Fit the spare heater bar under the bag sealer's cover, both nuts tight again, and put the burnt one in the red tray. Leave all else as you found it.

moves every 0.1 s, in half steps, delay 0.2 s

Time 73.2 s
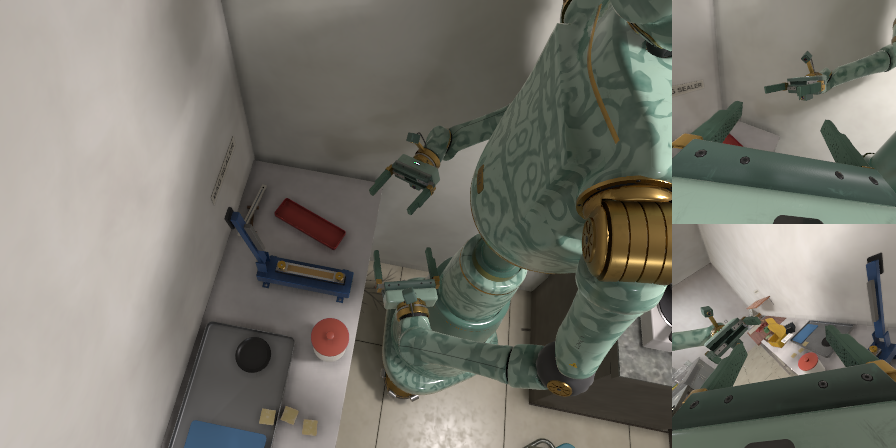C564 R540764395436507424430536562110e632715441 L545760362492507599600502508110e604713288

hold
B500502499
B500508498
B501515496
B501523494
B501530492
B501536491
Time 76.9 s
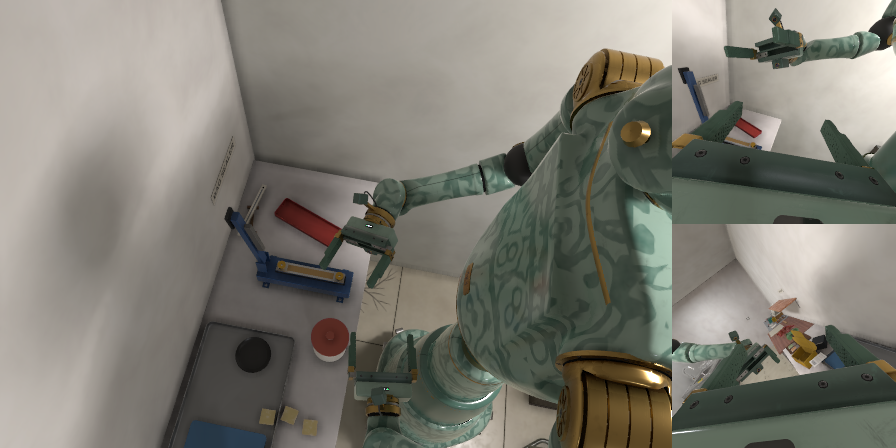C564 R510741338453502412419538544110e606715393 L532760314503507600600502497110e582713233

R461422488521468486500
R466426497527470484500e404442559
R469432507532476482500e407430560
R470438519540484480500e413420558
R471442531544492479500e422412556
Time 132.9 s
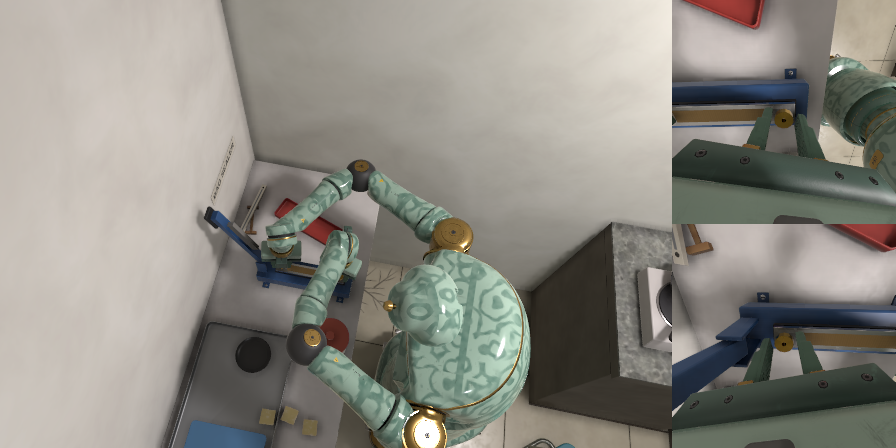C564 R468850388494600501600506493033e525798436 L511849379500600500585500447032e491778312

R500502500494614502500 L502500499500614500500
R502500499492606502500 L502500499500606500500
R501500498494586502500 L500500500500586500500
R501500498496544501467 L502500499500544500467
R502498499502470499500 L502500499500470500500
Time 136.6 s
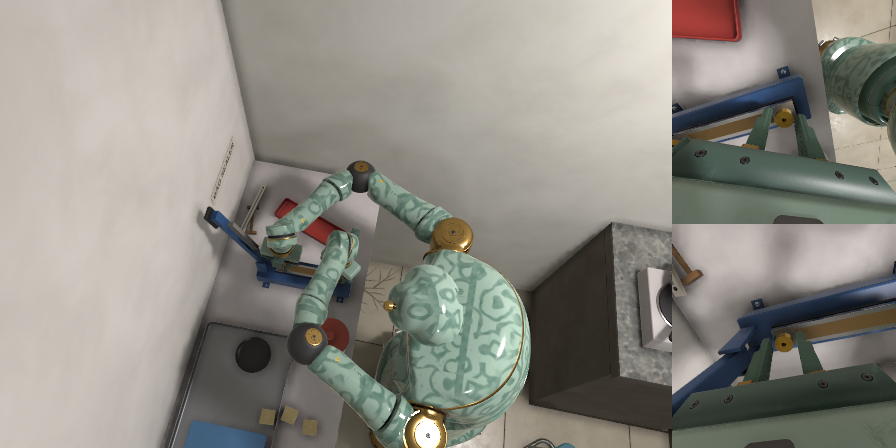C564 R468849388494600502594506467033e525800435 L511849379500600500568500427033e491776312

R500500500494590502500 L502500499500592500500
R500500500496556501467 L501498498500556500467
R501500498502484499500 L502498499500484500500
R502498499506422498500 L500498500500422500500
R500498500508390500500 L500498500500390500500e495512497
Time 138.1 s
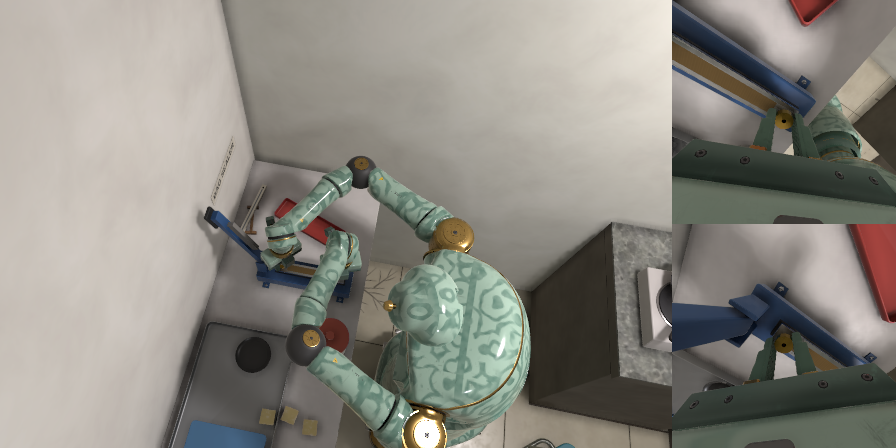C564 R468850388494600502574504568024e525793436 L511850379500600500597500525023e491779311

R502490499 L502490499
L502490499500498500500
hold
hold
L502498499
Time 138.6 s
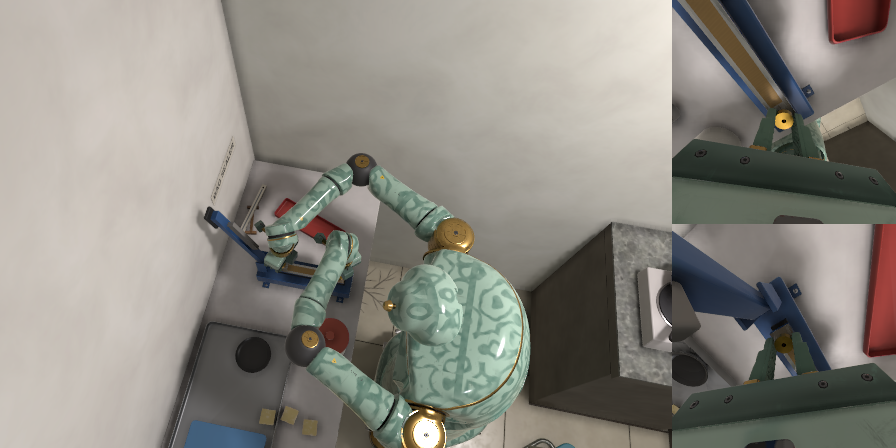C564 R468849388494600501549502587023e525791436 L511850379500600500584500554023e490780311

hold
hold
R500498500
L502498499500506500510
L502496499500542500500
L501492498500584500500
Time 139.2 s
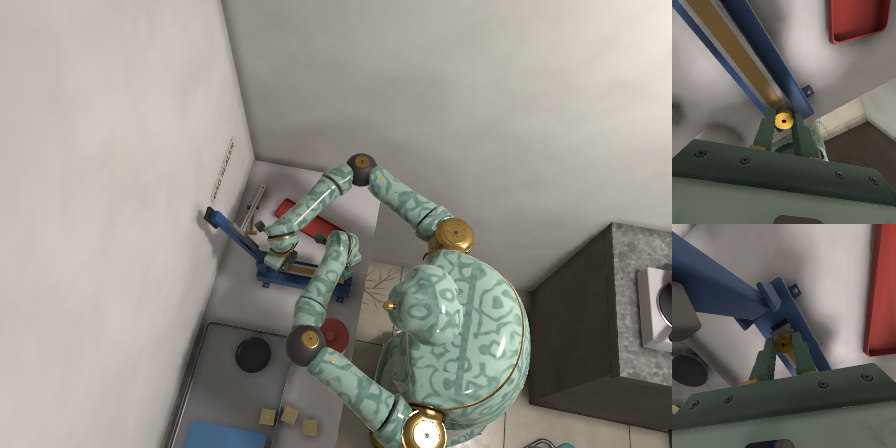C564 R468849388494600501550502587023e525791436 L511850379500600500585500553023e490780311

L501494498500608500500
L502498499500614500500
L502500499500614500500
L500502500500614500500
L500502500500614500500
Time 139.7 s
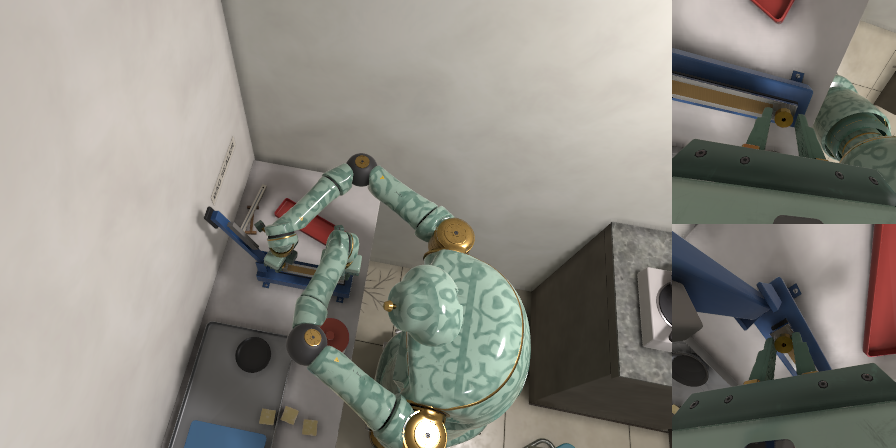C564 R468849388494600501550502587023e525791436 L511849379500600500597500474033e491777312

L502500499500614500500
L502500499500614500500
L502502499500610500500
L499500498500596500500
L499500498500568500467
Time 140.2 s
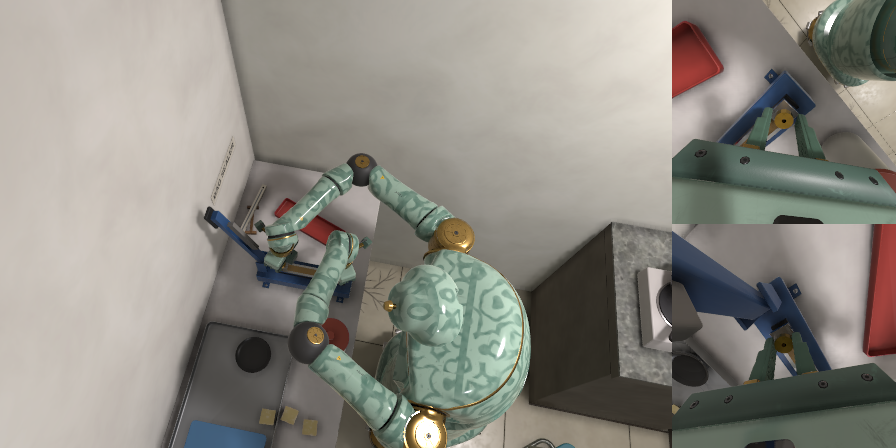C564 R468849388494600501550502587023e525791436 L511850379500600500526500404033e492775312

L502498499500500500500
L502498499500430500500
L502498499500394500500
L502498499500386500500e496514501
L502498499500386500500
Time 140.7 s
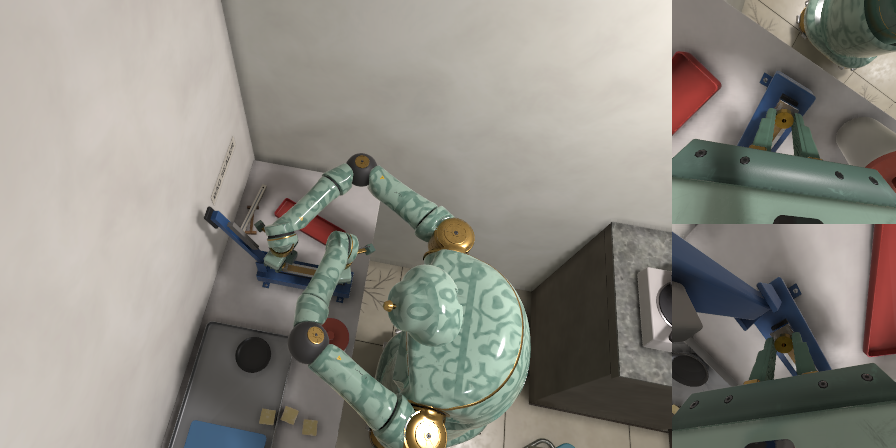C564 R468849388494600501550502587023e525791436 L511850379500600500522500402023e492774312

L502498499500386500500
L502498499500386500500
L500498500500386500500
L500498500502386499500
L502498499500388500500
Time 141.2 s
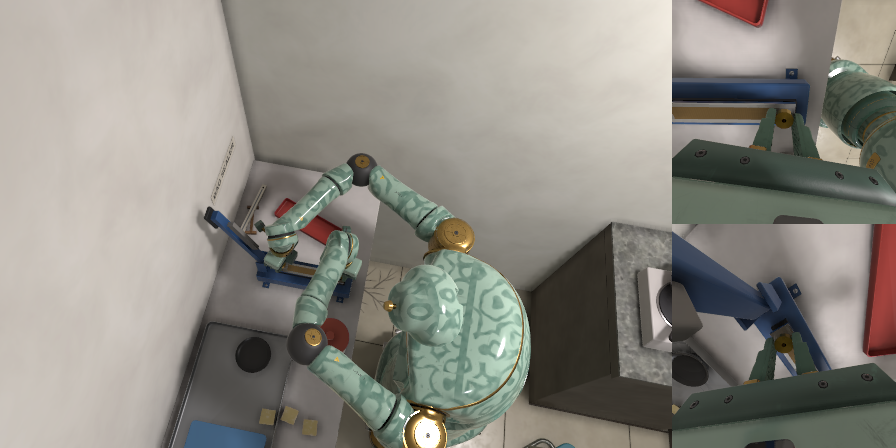C564 R468849388494600501550502587023e525791436 L511850379500600500595500470023e491777312

L502498499500406500500
L502498499500428500500
L500494500500458500500
L502492499
L502494499
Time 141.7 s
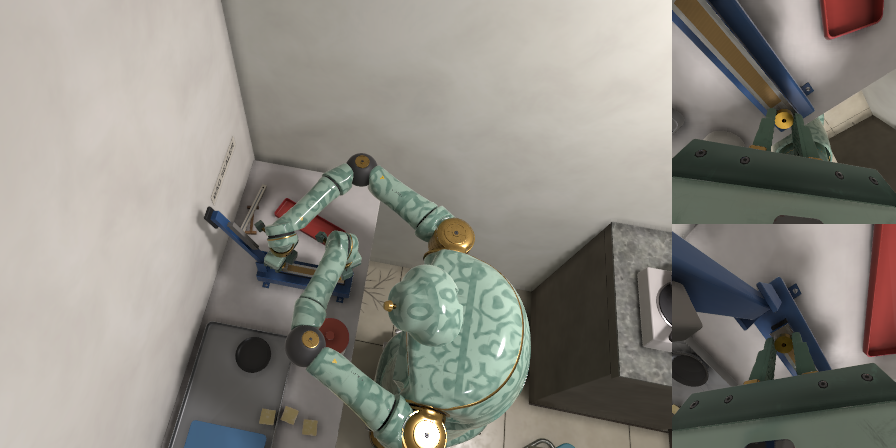C564 R468849388494600501550502587023e525791436 L511849379500600500586500551023e490779311

hold
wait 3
L502496499
hold
hold
hold
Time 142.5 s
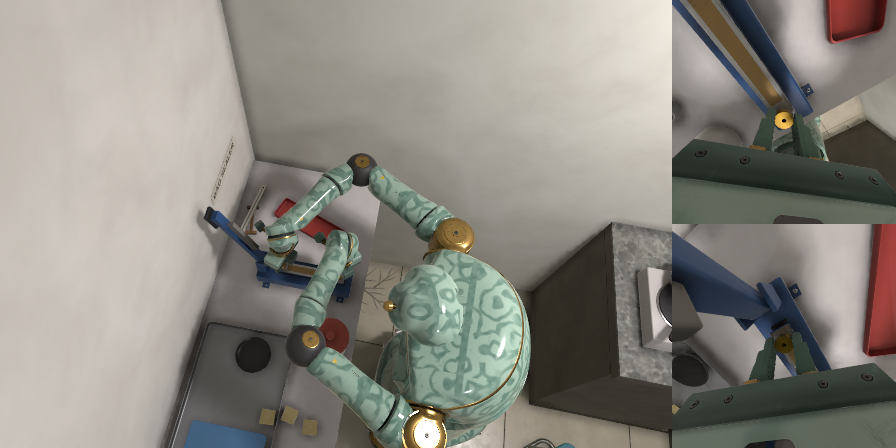C564 R468849388494600501550502587023e525791436 L511848379500600500585500553023e490779311

R502480506 L496480495500498500500
R501464518500498500500 L487466485500494500500
R502480549500494500500 L461480465500486500500
R500510581502490499500 L436510445500476500500
R498534601502488499500 L423532435500470500500
R498544596499486498500 L428544437500470500500
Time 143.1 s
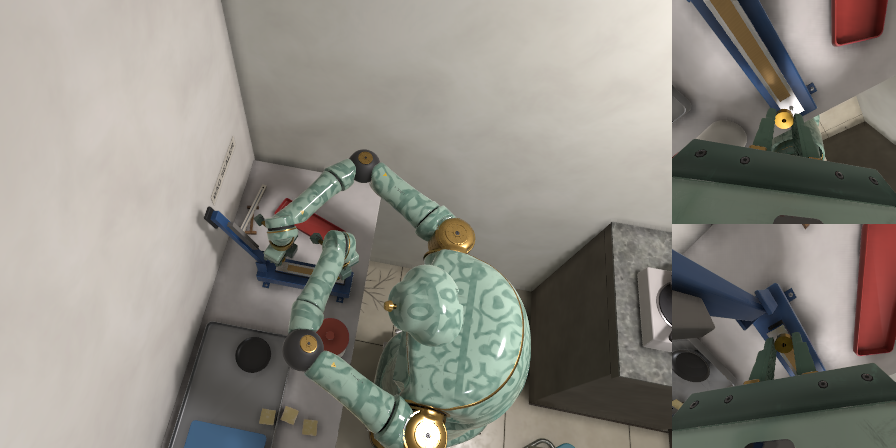C564 R468844393494600501548502588023e527788438 L507844375500600500582500557023e488776307

R503564570501486496500 L447564453498470501500
R505582538500488494500 L469582473498472501500
R502576514500492494500 L488576489501478502500
R501552502500494494500 L497554497501486502500
R502530499 L502532499
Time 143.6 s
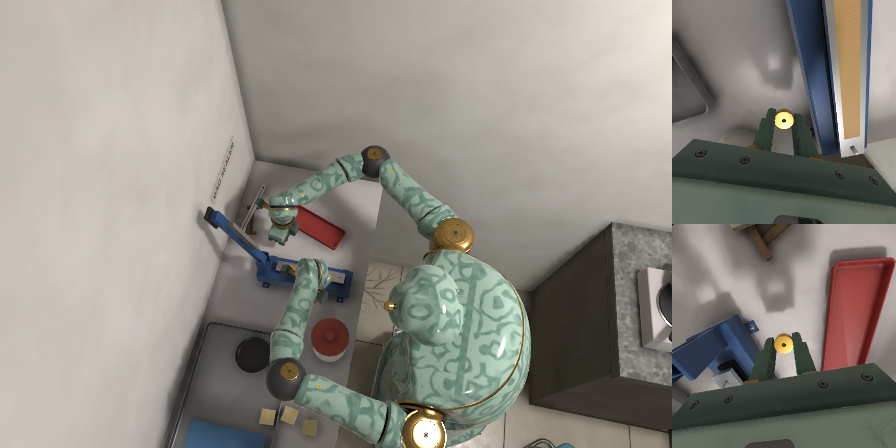C564 R468860413497600500537501593023e534795445 L491859362501600500564500577023e480785294

R502518499 L502518501
R502508499 L502508501
hold
hold
R502500499500500500517 L502500499500500500517
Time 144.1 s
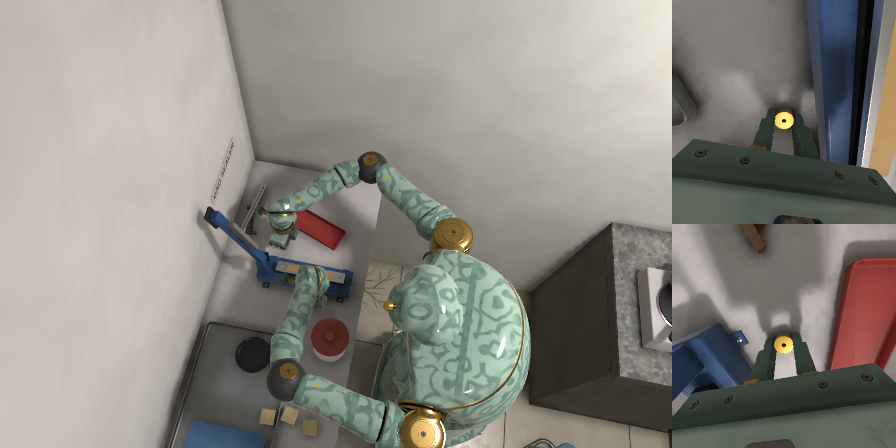C564 R468868414500600500535500594023e533799443 L491868362500600500559500581023e480790294

hold
hold
hold
R499496498 L499494498
R499478498 L499476498
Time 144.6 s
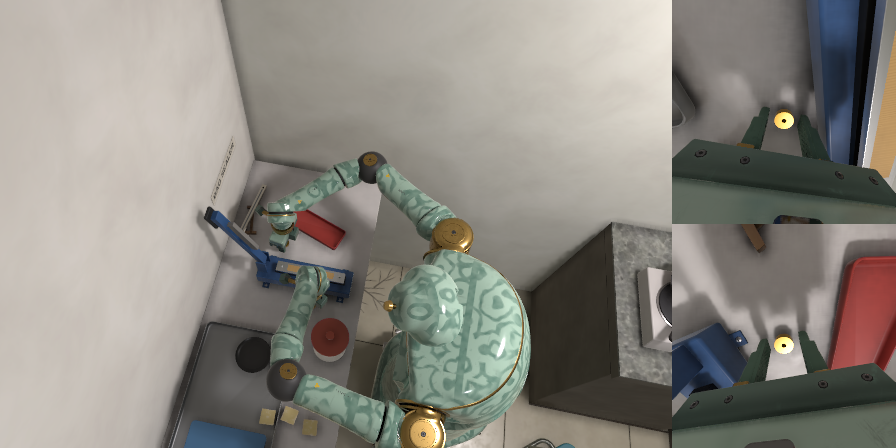C564 R468868414500600500535500594040e533799443 L491868362500600500559500581040e480791294

R500456500 L501454502500498500503
R503430510501496504500 L501430512504492505500
R503414518502490508496 L499416525505486511500
R505424532504484513500 L498428538507478517500
R505448540504480515500 L497452547508474521505
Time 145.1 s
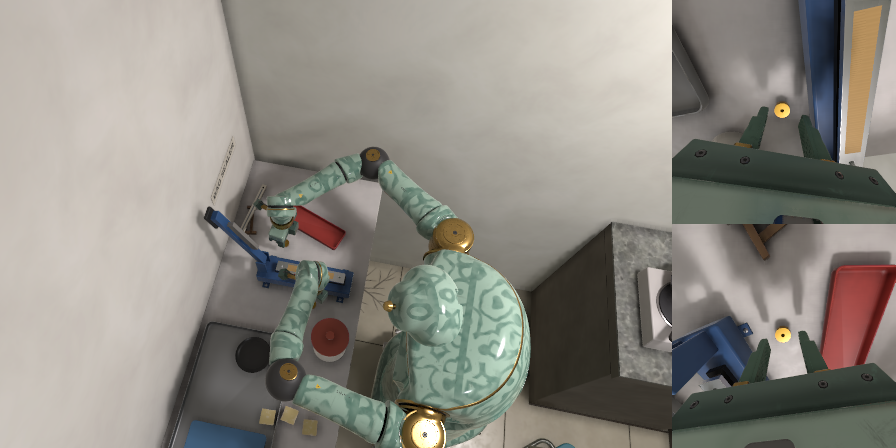C564 R468858415498600501533500595040e534795444 L491857364497600502555500583043e480785294

R504472534504482513500 L494470552509470523500
R500484523503488510500 L494478552510470522500
R501494510502494506500 L493482550511470524500
L494486545509472523503
L497508534507480517500
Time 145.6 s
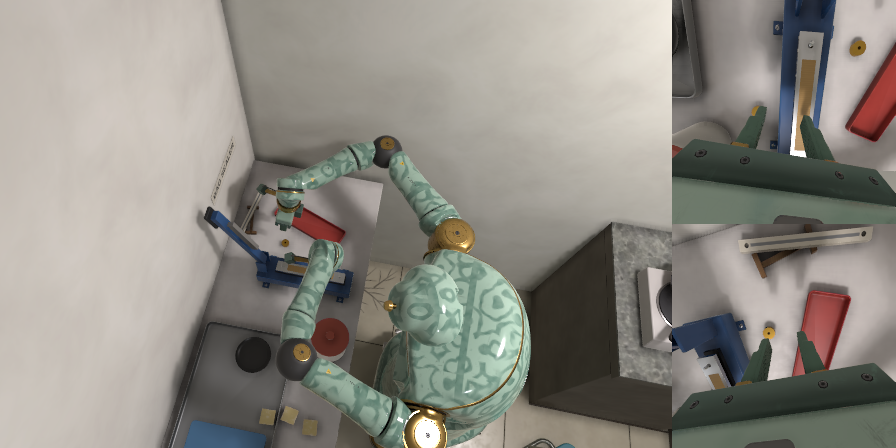C564 R469847423486599503519500598036e542789450 L489846376478597506532501595048e486777303

L500528523505488511500
L499536511504494505500
R502498499 L501530502
L502516499
L502504499
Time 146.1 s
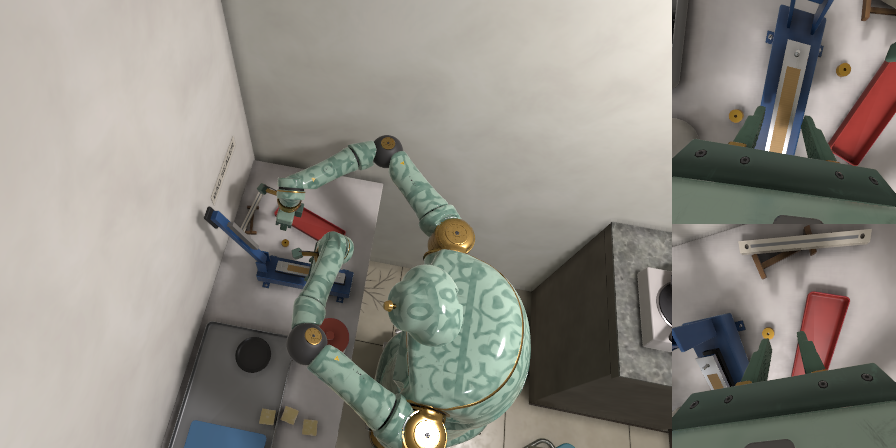C564 R469848423486599503519500598036e543789451 L488851383466594506519500598051e491779312

hold
hold
L499500498500500500460
L500500500500500500460
L502498499500500500461
L502498499
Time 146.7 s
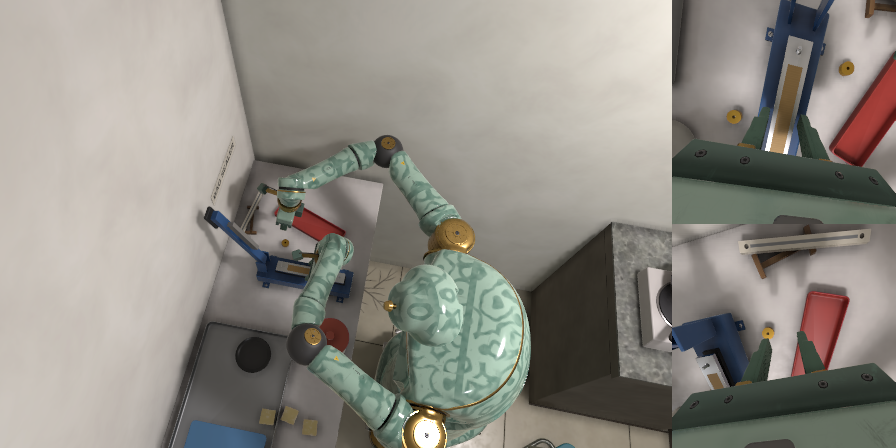C564 R469847423486599503519500598036e543789451 L488853383466594507519500598031e491780312

L502488499
L500472500
R506498492 L500454492
R512496478501500502500 L497440482
R523494456502500506500 L494442456
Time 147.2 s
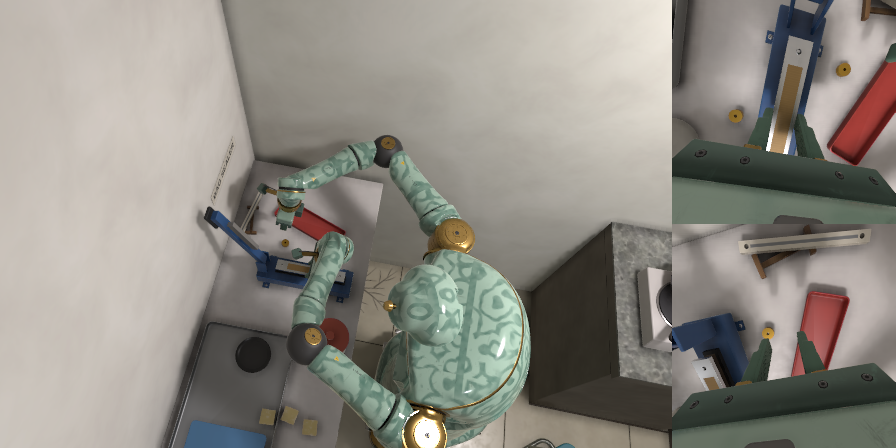C564 R469847423486599503519500598036e543789451 L488849383466594507519500598031e491779312

R534492436503500510500 L487458425e467468428
R542492421501500510500 L482470401e459476408
R544492415501500510500 L477474392
R546492414501500512500 L480474395
R547492411501500512500 L482476401
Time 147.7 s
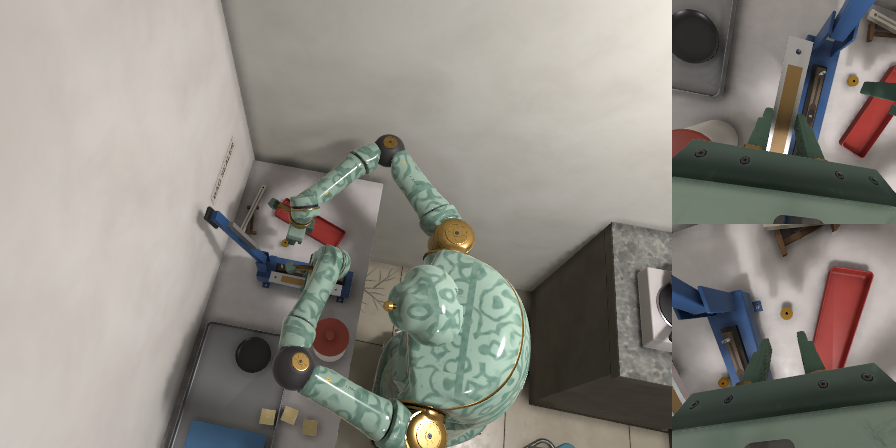C564 R477846408479598504519500598036e544789451 L485838366466594507519499598031e485770297

R546498414501500510500 L487480418
R541508419500500508500 L489486441
R531522441500500506500 L494492464
R515538473501500504500
R506542492
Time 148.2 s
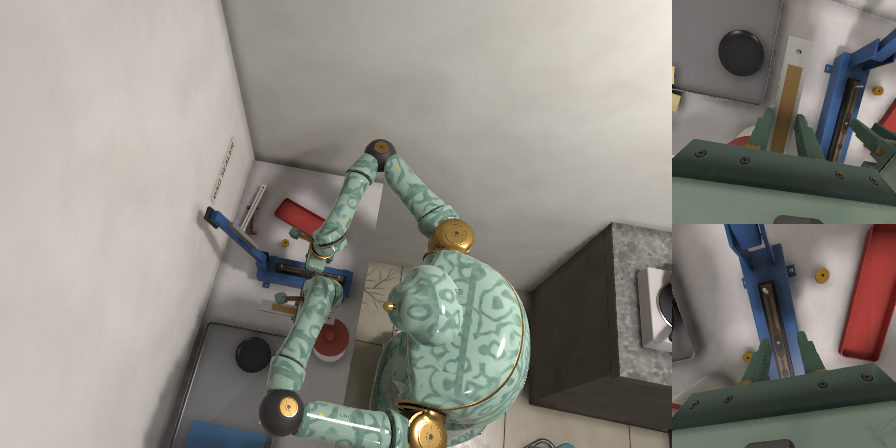C564 R488846386470595506519500598036e538790448 L481833345466594507519499598031e480765275

R502536499
R500522500
R500508500
hold
hold
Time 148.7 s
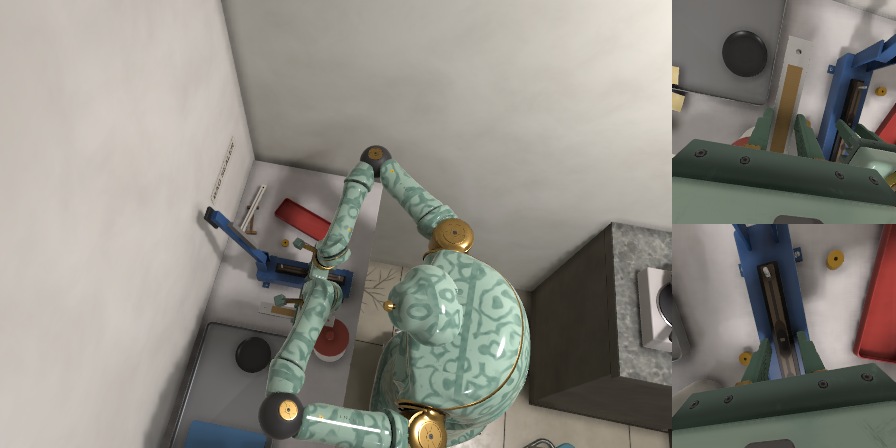C564 R489855384469595507519500598036e536795446 L481833345466594507519500598031e480765273

R502496499
R502496499500502500463
hold
hold
hold
R502496499
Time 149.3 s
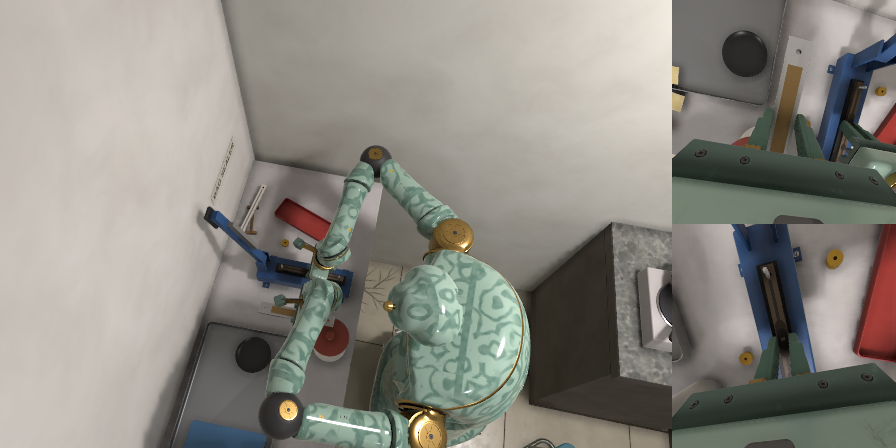C564 R489855384469595507520500598015e536795446 L481833345466594507519500598031e480765273

R502482499e500484500
R502466499e503474503
R502454499
R502448506
R500458535504508499500
R498474567507516496500
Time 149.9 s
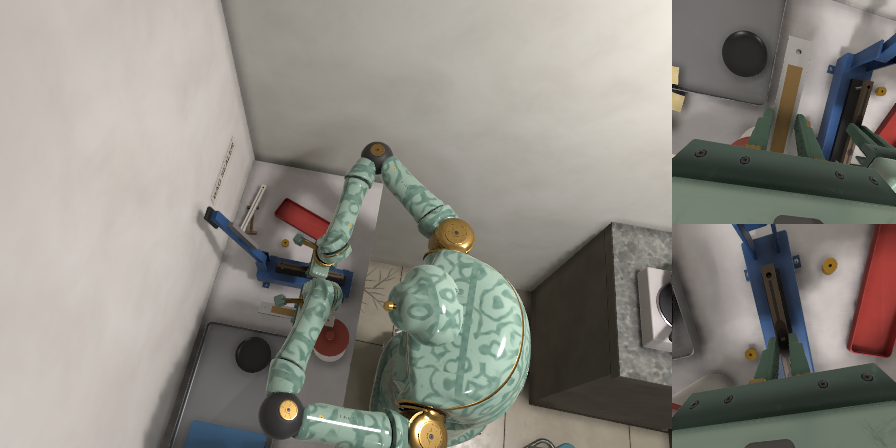C564 R489847384469595507520500598015e536791446 L481833345466594507519500598031e480764273

R497492592509520495500
R496504601510522497500
R497510607512524497500
R497512607512524497500
R497516605512522497500
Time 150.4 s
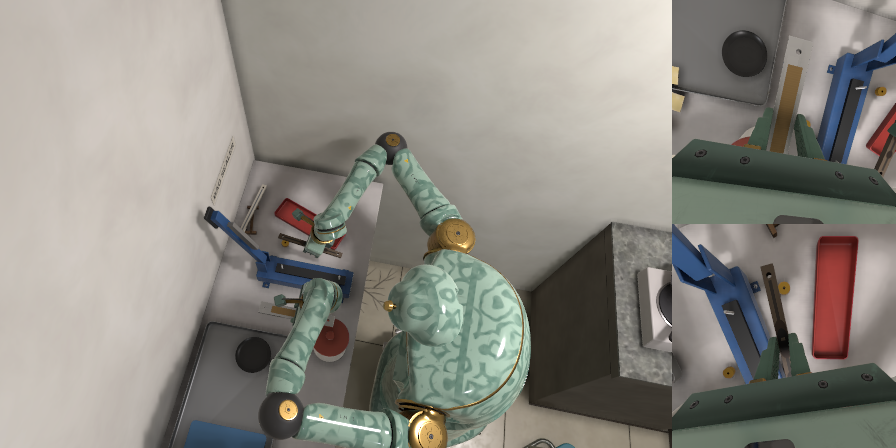C564 R488844405474595517535493594015e545787452 L481833345466594507519500598031e480765273

R498524601512522497500
R498544580510518497500
R500560556508512498500
R500556529504506499500
R501540510
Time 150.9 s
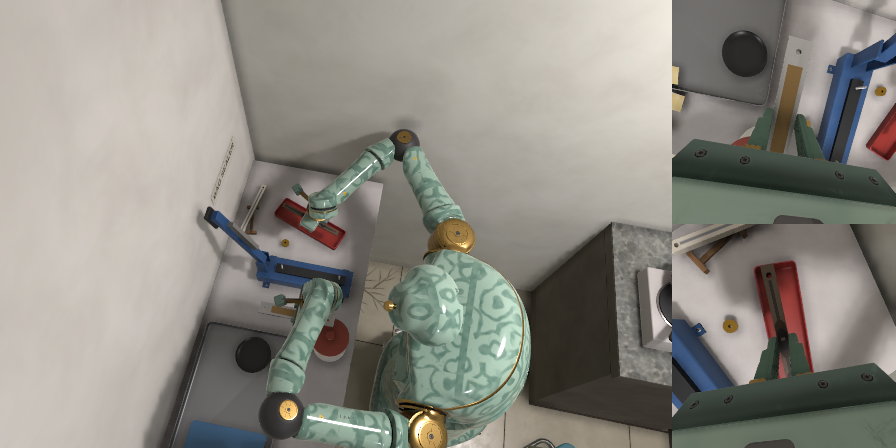C564 R488852429481594529551484585015e555789456 L481833345466594507519500598031e480764273

R500520500
hold
hold
hold
R503512497
R503526495e493504498
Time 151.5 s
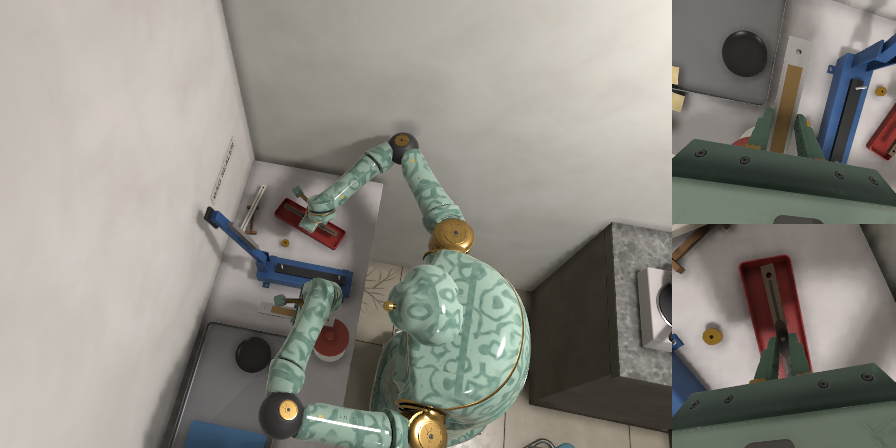C564 R488860432482594531552483584015e555794456 L481833345466594507519500598031e480764273

R501528498
R502522499
R502518499
R501512498
hold
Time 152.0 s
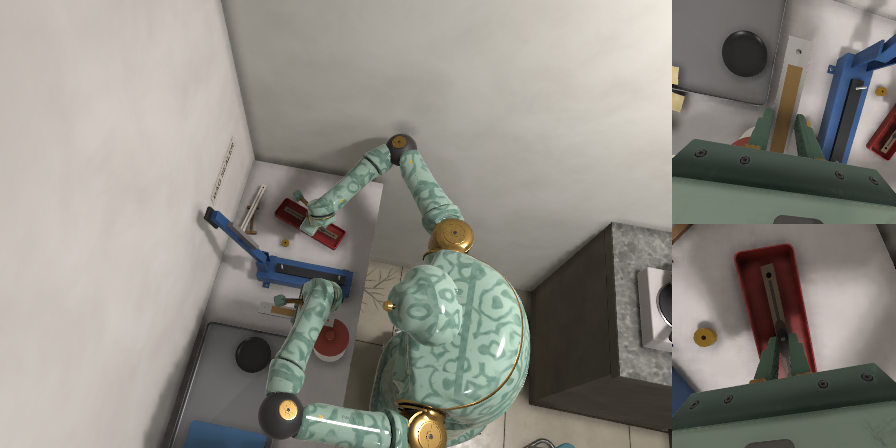C564 R488865432482594531552483583015e554795456 L481833345466594507519500598031e480765273

hold
R502500499
hold
R502500499500500500515
hold
hold
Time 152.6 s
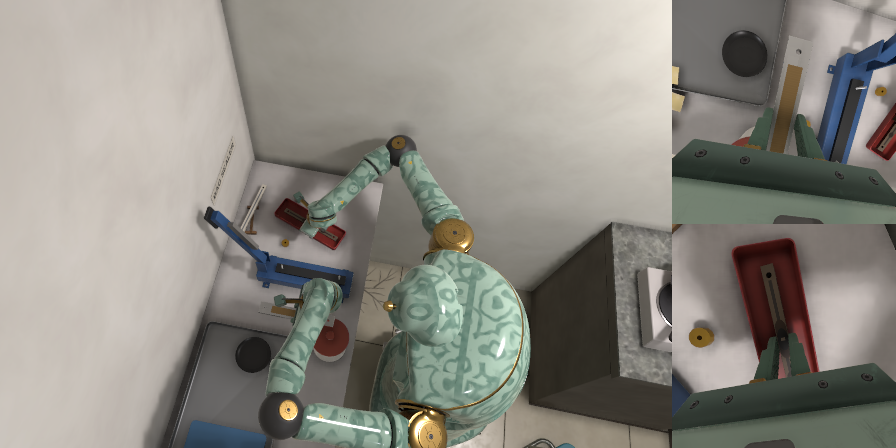C564 R488867432482593531552483583015e554796456 L481833345466594507519500598031e480765273

R500502500
R500498500
R500480500
R500458500
R495432504500492500500
R485420506500482500500
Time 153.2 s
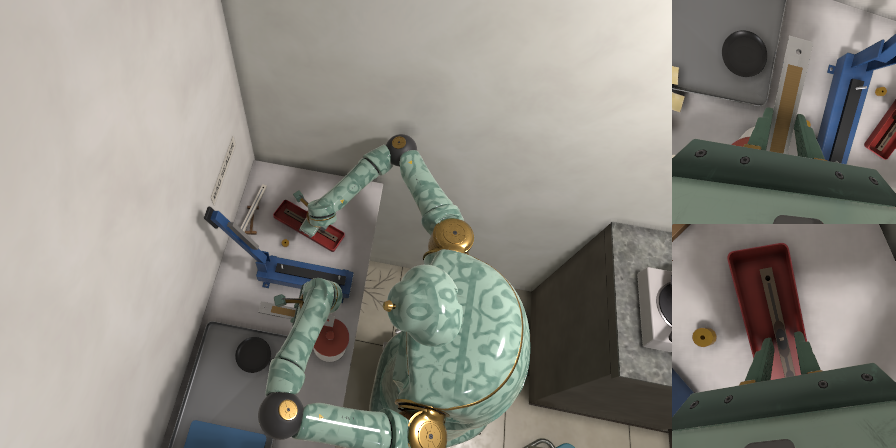C564 R488864432482593531552483584030e554795456 L481833345466594507519500598031e480765273

R474436510500472500500
R468460511500466500500
R466478512501462502500
R468484511501462502503
R470490511501462502500
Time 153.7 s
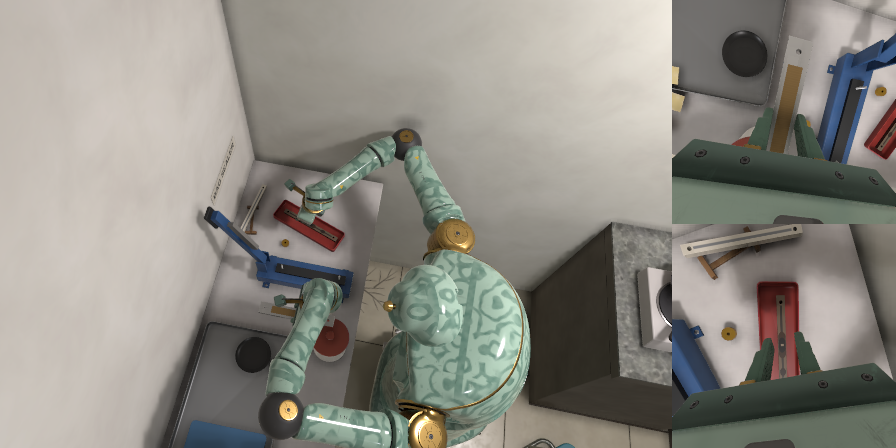C564 R482849434475594526532483593030e556789457 L481833345466594507519500598031e480765273

R470492511501462502500
R470494511501462502500
R469494509501462502500
R471494508499462502500
R473494508499462502500
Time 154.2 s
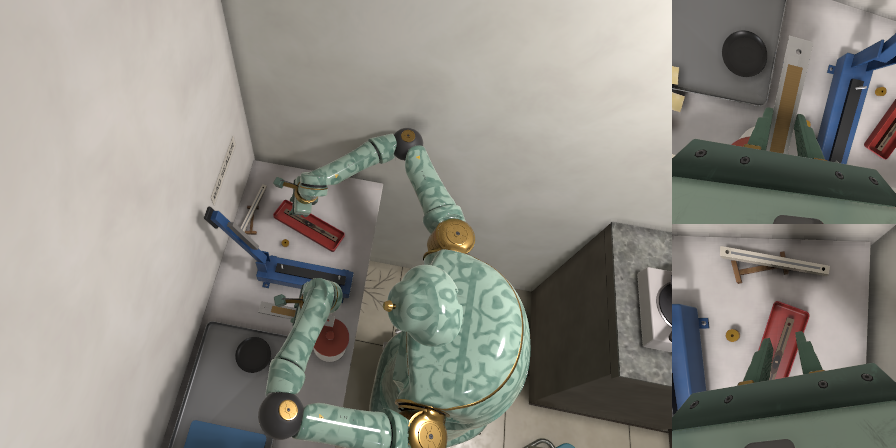C564 R473847437467593515498483599033e557789457 L481833345466594507519500598031e480765273

R474494510501462502500
R471494508501462502500
R473494508500462500500
R473494508500462500500e486494494
R473494508501462502500
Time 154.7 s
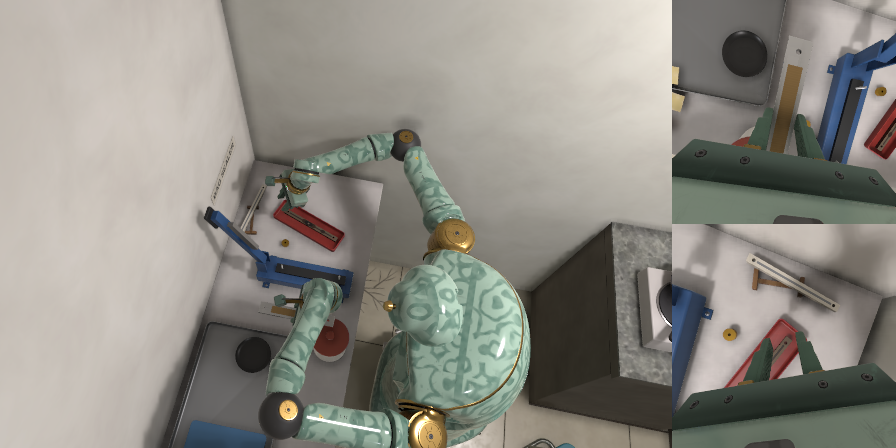C564 R466846439463593502465484592033e556790457 L481833345466594507519500598031e480765273

R474492510501462502500
R474494510501462502500
R474494510501462502503
R473494508501460502500
R474494510501462502500
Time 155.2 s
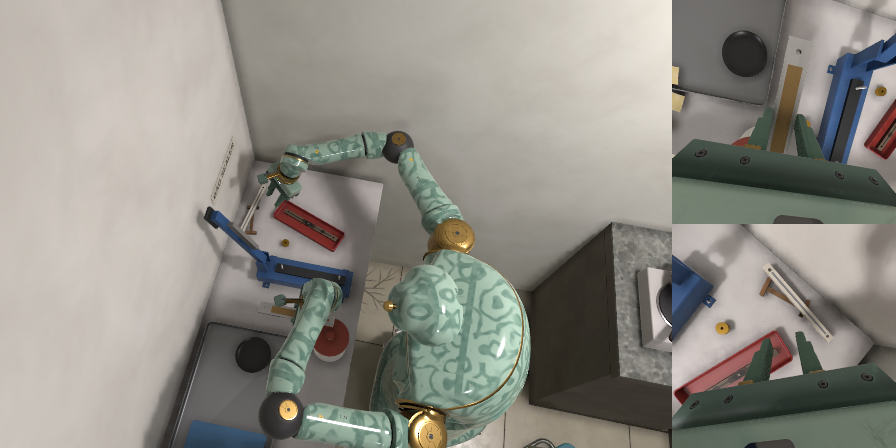C564 R458845442464593489435483574033e551789455 L481833345466594507519500598031e480765273

R472494510500462500500
R472494510500462500500
R474494510501464502500
R478494510501468502500
R483494507501478502500
